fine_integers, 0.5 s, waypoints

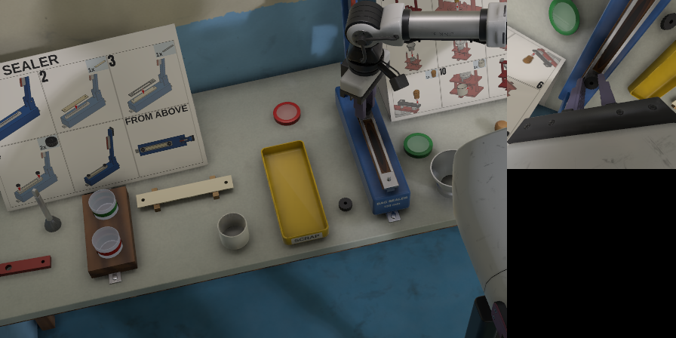R 745 162 95, 0 0 -100, -71 71 0, 25. Camera -313 453 1384, 60 -3 -80, -19 -98 -10
74504,16172,9516,-12057,28995,62,2451

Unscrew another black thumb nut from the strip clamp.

74503,16164,9510,-10942,29425,69,3951
